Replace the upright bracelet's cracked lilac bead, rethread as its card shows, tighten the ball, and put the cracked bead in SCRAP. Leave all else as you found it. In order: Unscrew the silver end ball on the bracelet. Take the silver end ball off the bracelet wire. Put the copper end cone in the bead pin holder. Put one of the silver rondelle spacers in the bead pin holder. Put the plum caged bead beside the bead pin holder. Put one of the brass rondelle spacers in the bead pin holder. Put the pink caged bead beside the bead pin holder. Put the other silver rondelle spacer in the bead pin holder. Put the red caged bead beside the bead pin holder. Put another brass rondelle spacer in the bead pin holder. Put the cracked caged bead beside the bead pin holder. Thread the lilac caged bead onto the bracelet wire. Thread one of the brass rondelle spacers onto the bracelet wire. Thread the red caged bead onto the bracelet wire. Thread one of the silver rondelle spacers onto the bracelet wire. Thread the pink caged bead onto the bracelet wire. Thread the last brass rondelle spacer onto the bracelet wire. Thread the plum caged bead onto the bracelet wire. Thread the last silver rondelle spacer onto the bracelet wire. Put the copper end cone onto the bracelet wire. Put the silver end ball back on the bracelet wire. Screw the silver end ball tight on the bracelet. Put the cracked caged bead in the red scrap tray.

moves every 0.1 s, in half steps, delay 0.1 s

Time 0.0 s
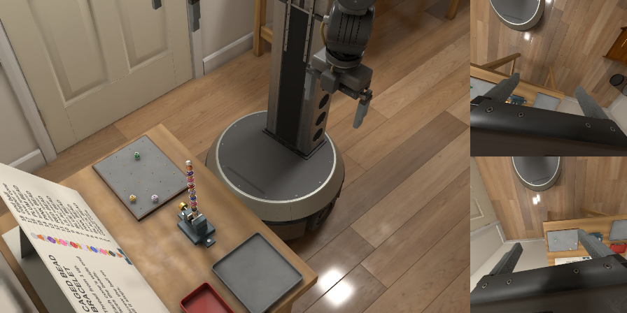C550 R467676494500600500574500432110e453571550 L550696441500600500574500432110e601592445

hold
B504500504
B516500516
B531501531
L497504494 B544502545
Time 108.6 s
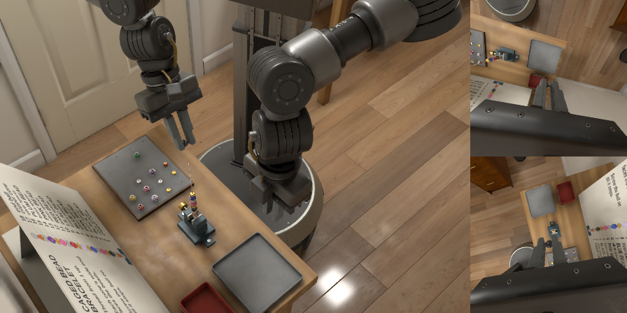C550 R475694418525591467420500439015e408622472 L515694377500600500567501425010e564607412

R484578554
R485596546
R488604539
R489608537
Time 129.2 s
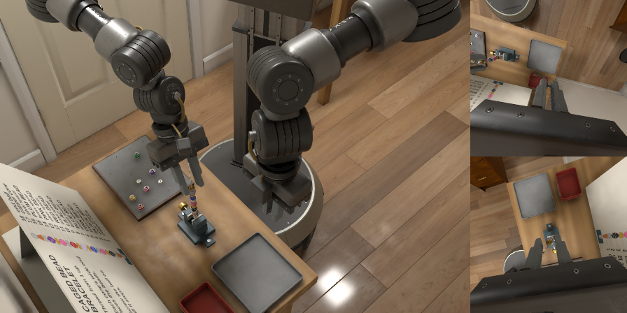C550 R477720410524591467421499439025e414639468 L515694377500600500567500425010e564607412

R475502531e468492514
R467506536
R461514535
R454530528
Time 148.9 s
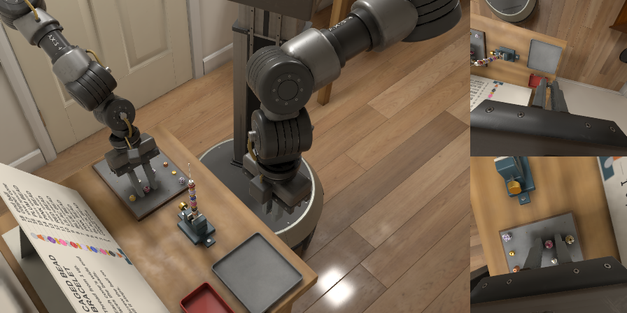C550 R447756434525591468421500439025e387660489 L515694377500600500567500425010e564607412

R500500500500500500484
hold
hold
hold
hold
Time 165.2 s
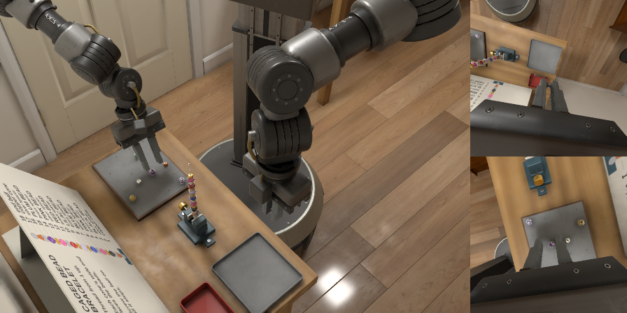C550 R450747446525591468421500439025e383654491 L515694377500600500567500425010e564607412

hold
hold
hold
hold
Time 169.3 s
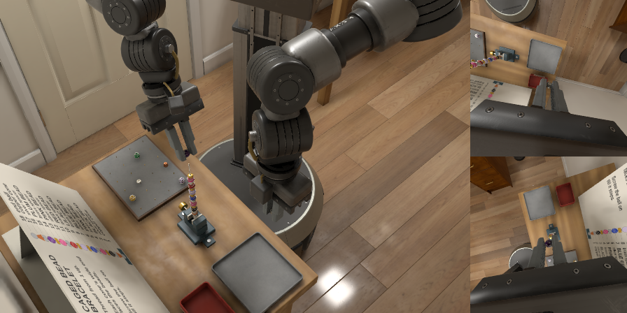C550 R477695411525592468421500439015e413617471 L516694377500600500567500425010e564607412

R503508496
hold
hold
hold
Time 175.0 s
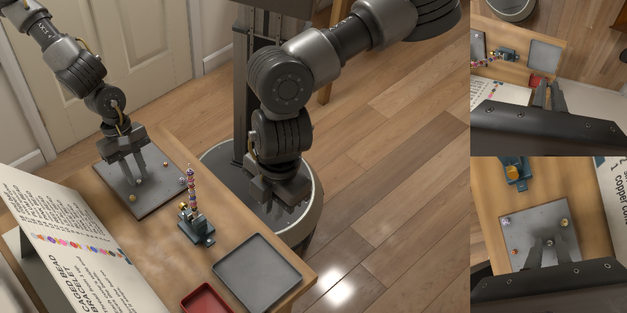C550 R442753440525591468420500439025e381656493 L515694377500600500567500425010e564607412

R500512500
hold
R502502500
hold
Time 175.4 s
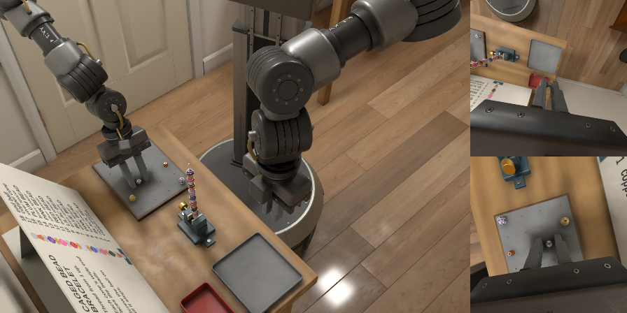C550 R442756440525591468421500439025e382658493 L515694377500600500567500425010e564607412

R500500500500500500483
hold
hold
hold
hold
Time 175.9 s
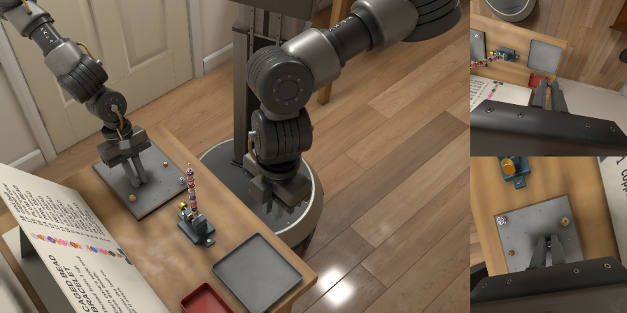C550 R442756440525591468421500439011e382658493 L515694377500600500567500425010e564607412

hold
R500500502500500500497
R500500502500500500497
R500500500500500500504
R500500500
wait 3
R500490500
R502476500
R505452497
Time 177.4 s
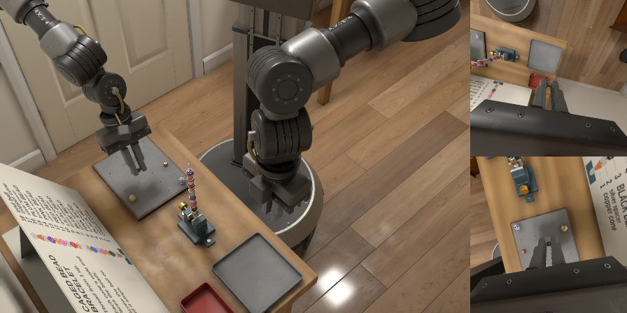C550 R444743439525591467420500439011e381649492 L515694377500600500567500425010e564607412

R544410462e534432460
R546410460e542430461
R548406460
R548404458
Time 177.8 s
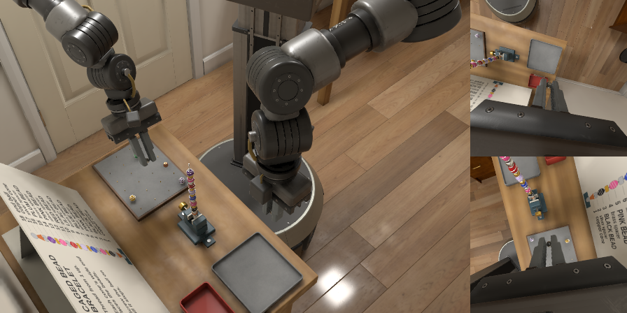C550 R453722430525591468420500439011e387636484 L515694377500600500567500425010e564607412

R548404458
R551410457
R553418455
R555434451
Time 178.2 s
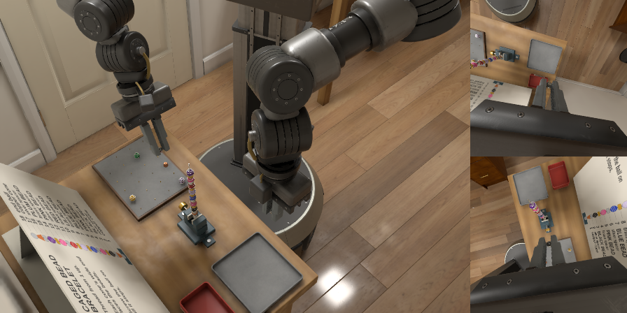C550 R463703422525592468420500439011e397622479 L515694377500600500567500425010e564607412

R557450452
R553474457
R544492462
R530508472
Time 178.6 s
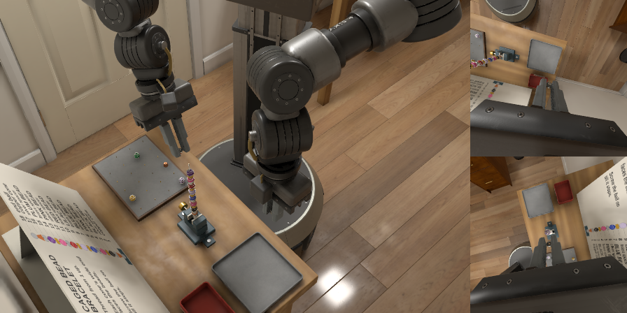C550 R473695413524592468420500439011e410616473 L516694377500600500567500425010e564607412

R516516484
R507514493
R502510498
hold
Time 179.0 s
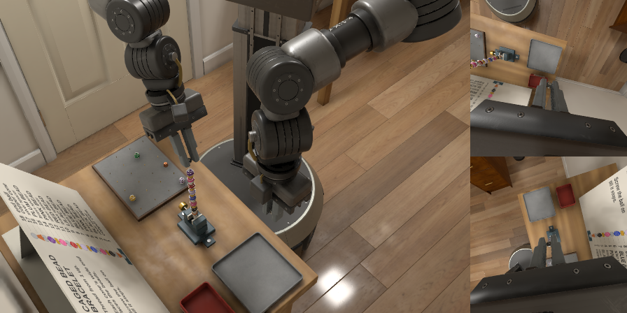C550 R478697409524592468420500439011e415618470 L515694377500600500567500425010e564607412

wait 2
R500500500
R498502500
R498506500
R500506500
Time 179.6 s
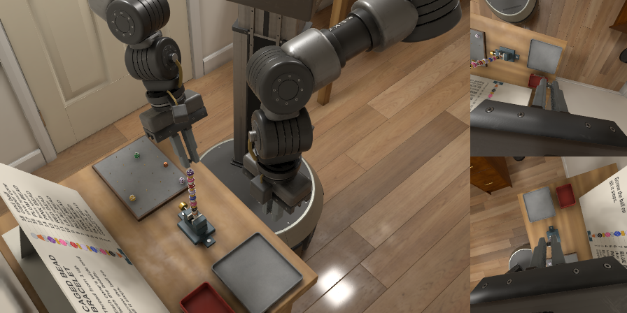C550 R478698409525591468420500439011e415619470 L515694377500600500567500425010e564607412

R500506500
R500506502
R500504502
hold
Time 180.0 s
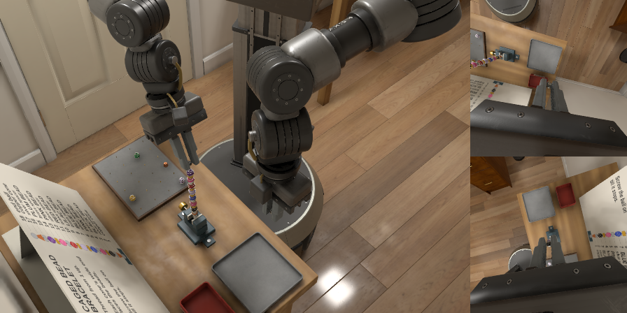C550 R478699409524591468420500439011e415620470 L515694377500600500567500425010e564607412

hold
R500504500
R500508500
R500514500
R500516500
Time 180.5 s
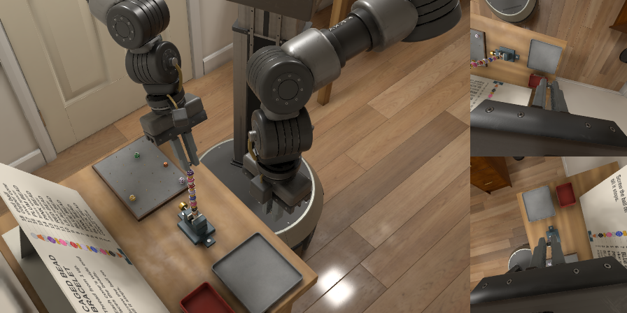C550 R478700409525591468420500439011e415620469 L515694377500600500567500425010e564607412

R500516502
R500512500
R500506500
hold
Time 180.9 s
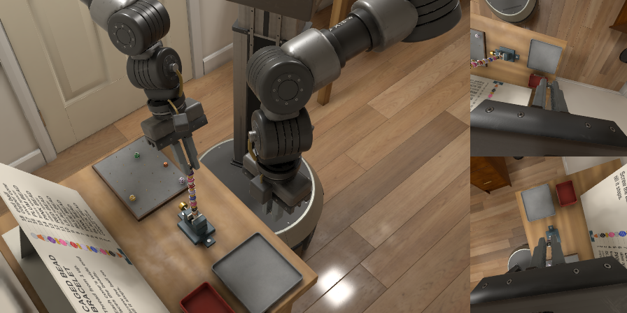C550 R478703409525592468420500439011e415623469 L515694377500600500567500425010e564607412

hold
R500500502500500500514
hold
hold
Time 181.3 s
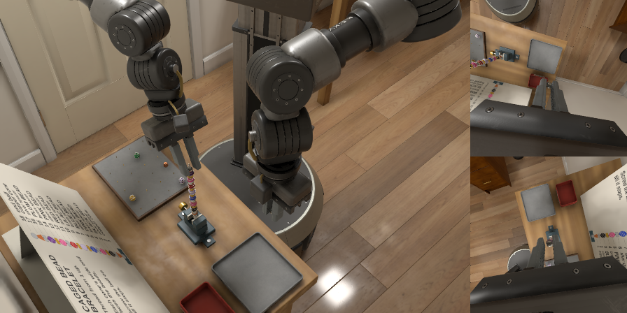C550 R478704409524592468420500439024e415623469 L515694377500600500567500425010e564607412

hold
R498500502
R495498507
R487502518e483492508
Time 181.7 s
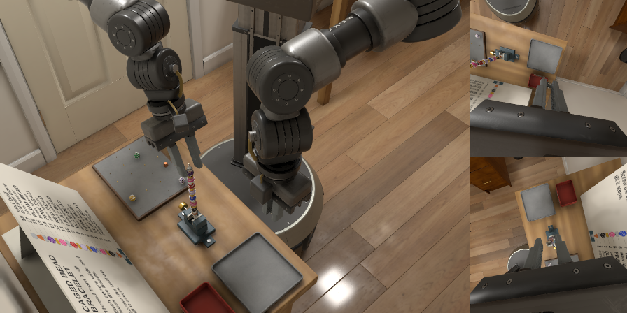C550 R478704409524592468420500439025e415623469 L515694377500600500567500425010e564607412

R477506533
R469518548
R463532561
R462548569
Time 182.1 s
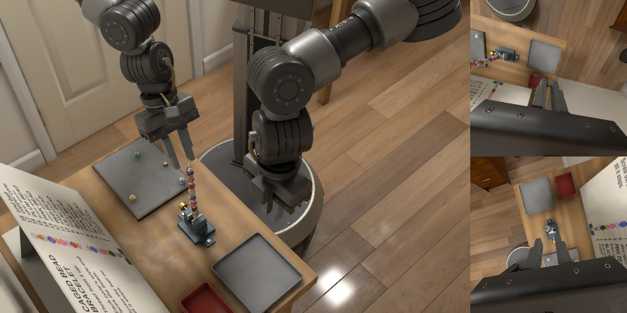C550 R473706417524591468420500439025e409622472 L516694377500600500567501425010e564607412

R465564574
R470574572
R472580571
R472584573
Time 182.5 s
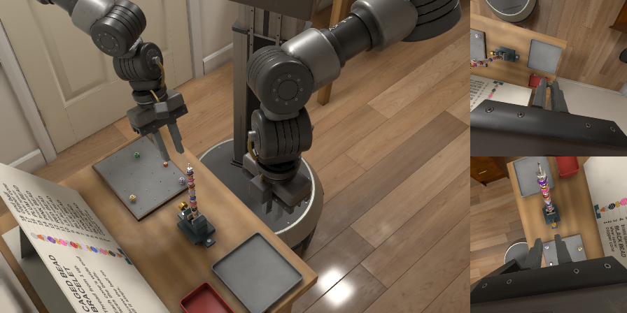C550 R466720432524591468420500440025e398630477 L515694377500600500567500425010e564607412

R472582571
R472582569e463560531
R475580561
R483576550
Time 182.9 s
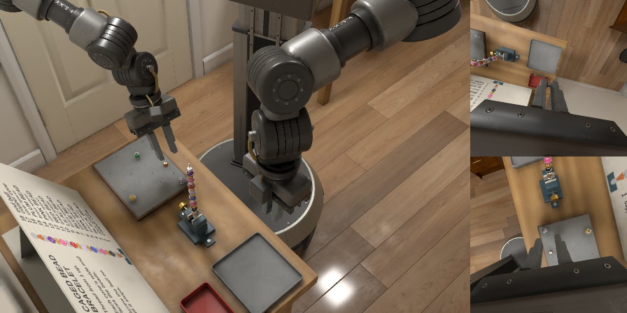C550 R460737446524591468420500439025e390644483 L515694377500600500567500425010e564607412

R486568538
R490552525
R494534513
R497516504
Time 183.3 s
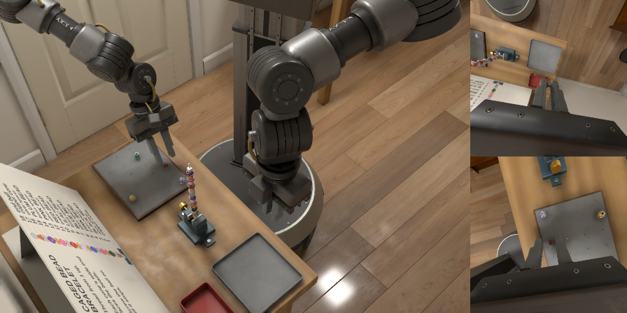C550 R457748453525592468420500439025e386655488 L515694377500600500567500425010e564607412

hold
hold
hold
R500506500
R500512500
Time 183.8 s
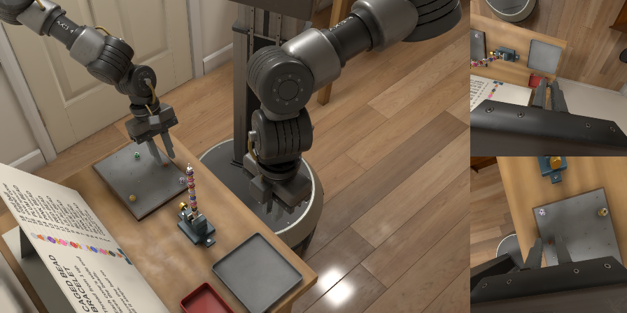C550 R457751453524592468420500439025e386657489 L515694377500600500567500425010e564607412

R500520500
R500524500
R502522500
R502512500
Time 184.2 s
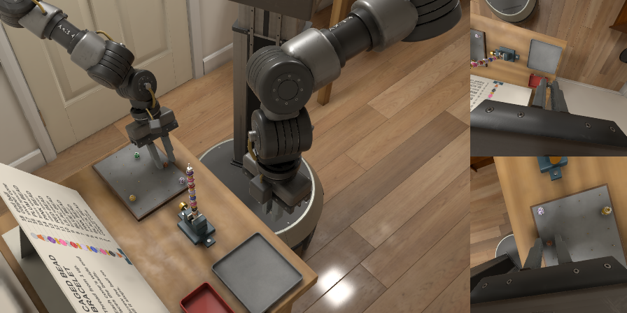C550 R457754453524592468420500439025e386660490 L515694377500600500567500425010e564607412

R500504500
hold
hold
R500500502500500500482
hold
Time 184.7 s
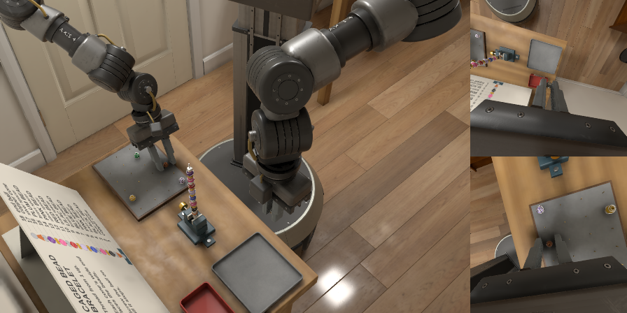C550 R457756453524592468420500439025e386662490 L515694377500600500567500425010e564607412

R500500500
hold
hold
hold
R500490500
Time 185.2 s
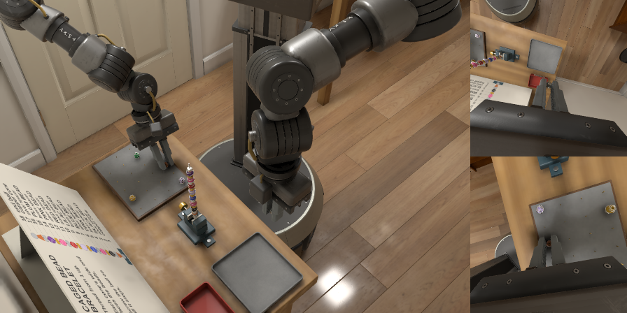C550 R457756453524592468420500439011e386662490 L515694377500600500567500425010e564607412

R500476500
R503452494
R506432489e501444482
R511420479500500500500e512430473
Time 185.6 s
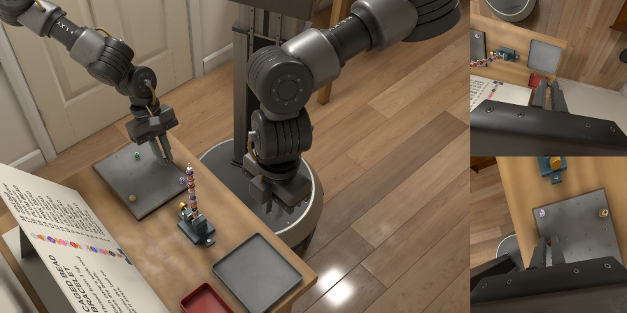C550 R457749452525591468420500439011e386658489 L515694377500600500567500425010e564607412

R517416468e518428470
R522414457e525424467
R523412449
R526408443
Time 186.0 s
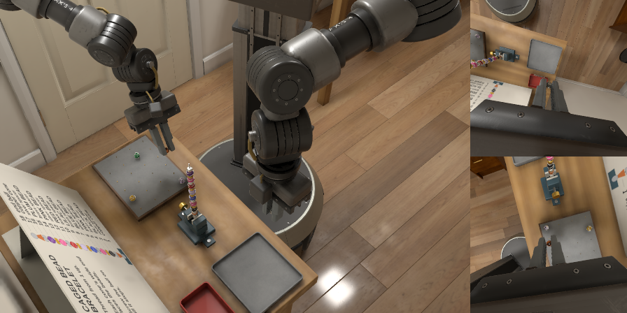C550 R461732445525591468420500439011e389643484 L515694377500600500567500425010e564607412

R526408443
R528404441
R528406441
R529410439
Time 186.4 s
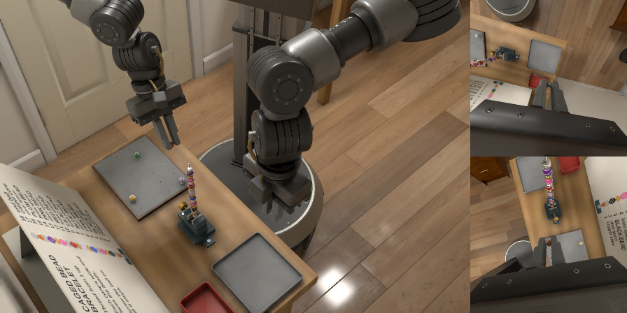C550 R466713433525591468420500440011e395628479 L515694377500600500567500425010e564607412

R529418437
R532432434
R532448430
R531472438
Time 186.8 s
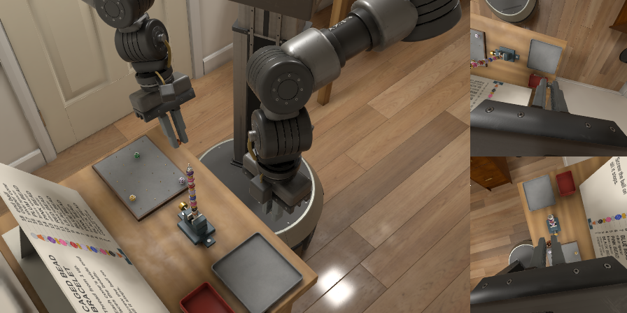C550 R473697420525592468420500439011e405617475 L515694377500600500567500425010e564607412

R526492447e545494480
R517508462
R510514475
R504514488
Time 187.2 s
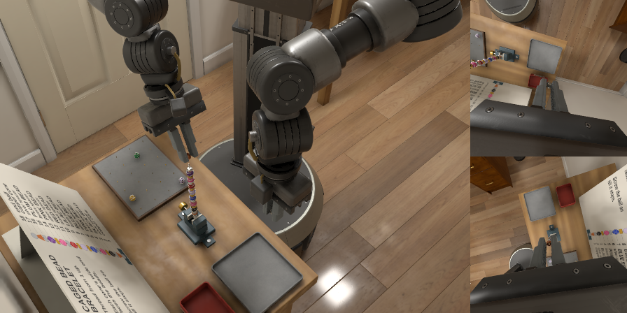C550 R478696410525592468420500439011e414616471 L516694377500600500567500425010e564607412

R500508498
hold
hold
R500500500
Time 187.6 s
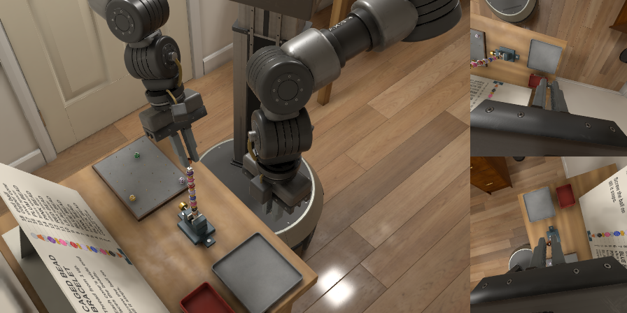C550 R478697409525591468420500439011e415617470 L515694377500600500567500425010e564607412

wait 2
R500502500
R500504500
R500506500
R500506500
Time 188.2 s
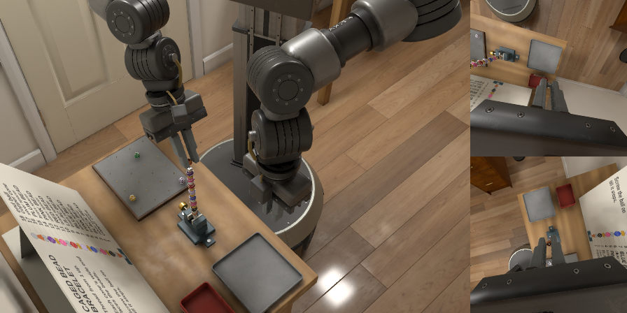C550 R478698409525591468420500440011e415618470 L515694377500600500567500425010e564607412

R500506502
R500506502
hold
hold
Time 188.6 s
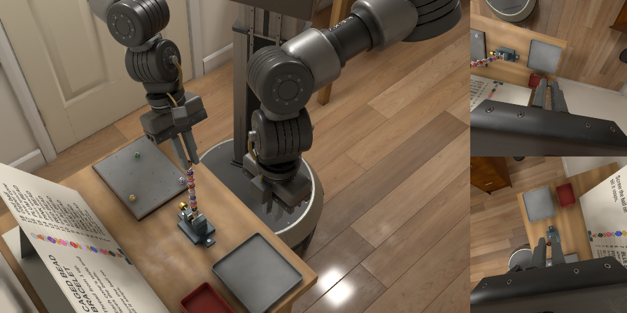C550 R478699409525591468420500440011e415618470 L515694377500600500567500425010e564607412

hold
R500504500
R500508500
R500512500
R500512500
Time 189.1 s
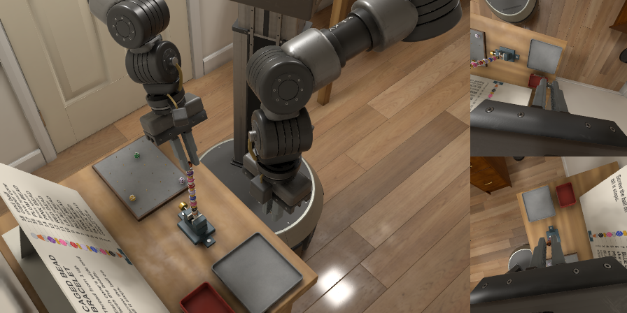C550 R478700409525591468420500440011e415619469 L515694377500600500567500425010e564607412

R500510500
hold
hold
hold
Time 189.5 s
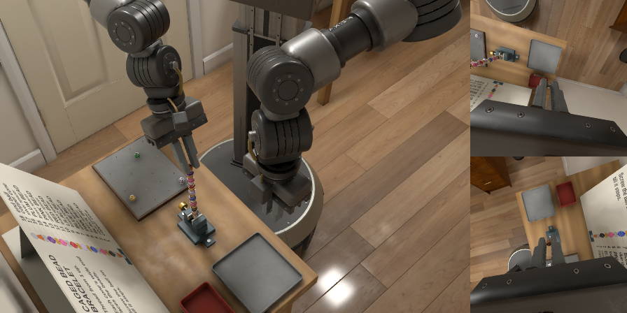C550 R478702409525591468420500439011e415620469 L515694377500600500567500425010e564607412

R500500502500500500514
hold
hold
hold
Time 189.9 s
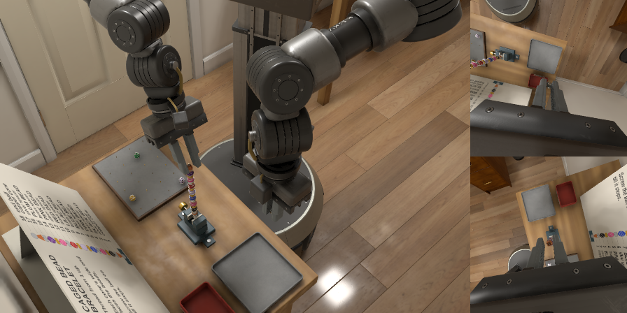C550 R478702409525591468420500439025e415620469 L515694377500600500567500425010e564607412

R498498502
R495498507
R487500518
R475500533
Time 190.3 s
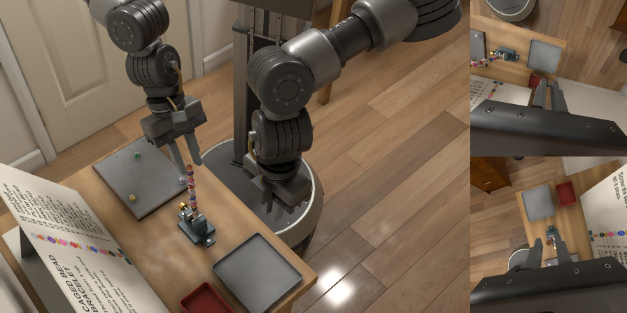C550 R477702410525591468420500440025e415620470 L515694377500600500567500425010e564607412

R462500551 L497500504
R448498567 L493500507
R440500578 L482498516
R436500584 L468498528
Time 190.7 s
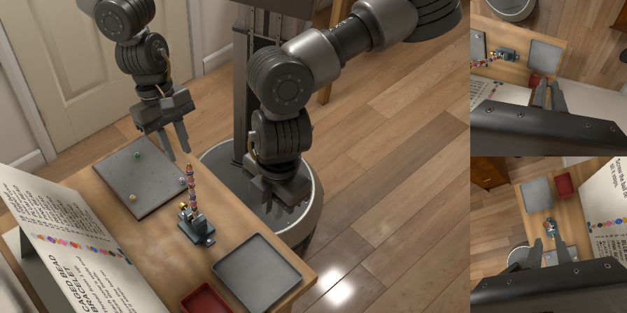C550 R470702419524591468420500440025e404620475 L515694378500600500567501425010e564607412

R433500588e419492559 L452500542
R433500590e420490565 L438502552
R433500590e426492568 L425500562
R433500591e427496575 L420500569
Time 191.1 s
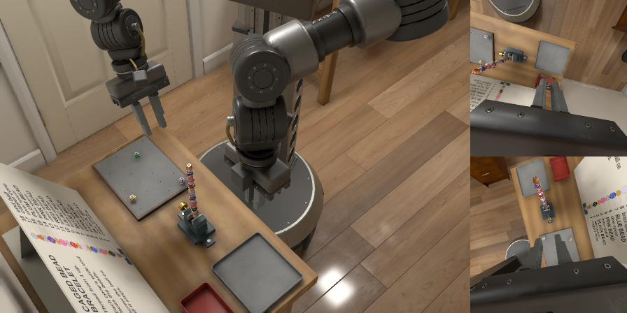C550 R457702437525591467420500440025e388618486 L506694385500600500567500425010e559607412

R433500588e430500579 L417500571e438496511
R436500584e436502582 L417502571e434500513
R445500573e445502575 L422502566e435500515
R455502560e459504565 L433502557e441500516
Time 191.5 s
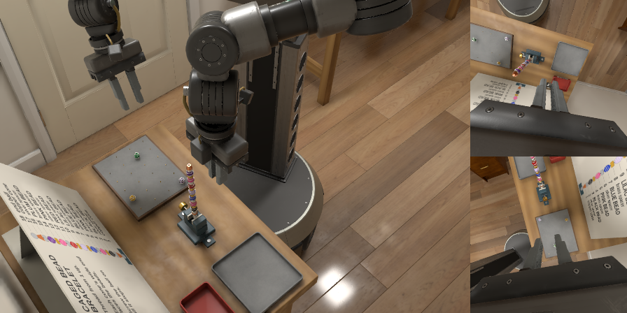C550 R443702455525591467420500440025e373618502 L489694399500600500567500425010e546607414

R470502542e471506546 L449504543
R483500524e484504528 L466508529
R492500511e492498515 L482512516
L493516507
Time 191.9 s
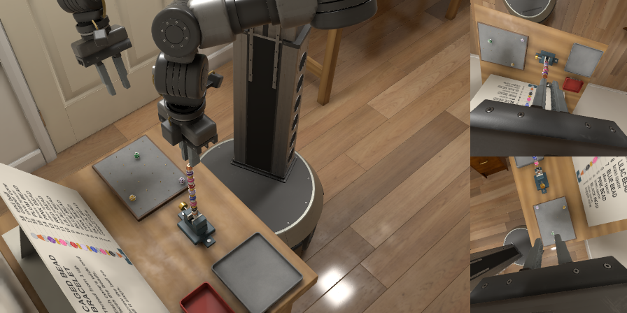C550 R436702464525591467420500439025e366619513 L478695409500600500567500425010e536607417

L500516502
L500512500
L500506500
hold
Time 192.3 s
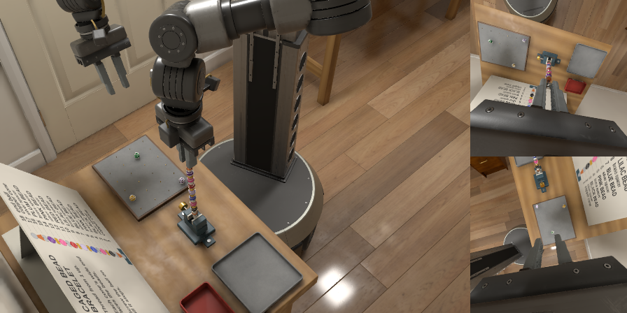C550 R435702465525591468420500439025e366619513 L477698410500600500567500425010e535609417

hold
hold
L502502500
L502504500
L500506500
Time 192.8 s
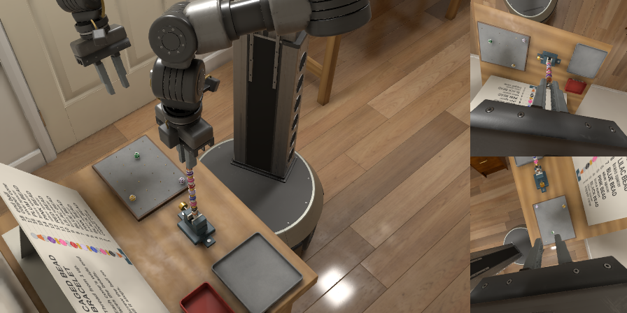C550 R435702465525591468420500440025e366619513 L477699410500600500567500425010e535610417

L500506500
L500506500
L500506500
hold
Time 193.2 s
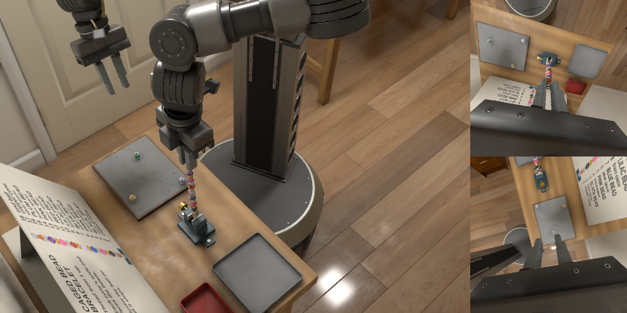C550 R435702465525591468420500440025e366619513 L477700410500600500567500425010e535611417

hold
L502502500500536500500
L502502500500576500500
L502502500500602500500
